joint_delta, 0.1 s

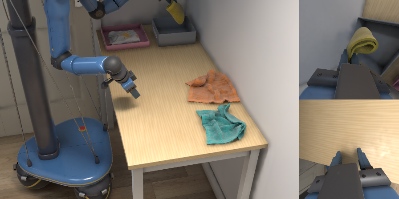R joints 47 -14 125 33 -106 -51, 348 -334 80, 41 32 -85, 30 -93 -21, 50. L joints 9 21 103 6 -80 -98, 681 289 219, 71 0 -71, -71 0 -71, 13. Torso joints 667. Base. Camera 148 -1751 1093, 15 79 -60, 98 -19 0

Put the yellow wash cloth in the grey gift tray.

L502505482501511497498 B500500500
